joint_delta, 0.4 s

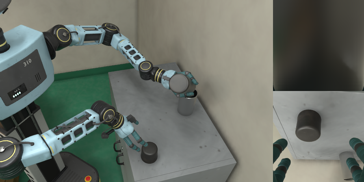R joints 80 7 -90 80 65 -58 -60, 533 137 140, 35 41 -84, -76 65 0, 96, tips 18 -56 131, 19 56 131, -19 56 131, -19 -57 131. L joints 34 70 -47 102 148 27 147, 655 382 266, 100 0 0, 0 66 75, 32, tips 19 24 128, 19 -24 129, -19 -25 129, -19 24 129. Torso joints 807. Camera 819 -330 913, -38 62 -69, 85 52 0

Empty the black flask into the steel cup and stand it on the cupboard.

R500501500501500500501501t500499500i500500499m500501500r500500500 L515460444501456550363485t500479493i500534484m500534484r500466484
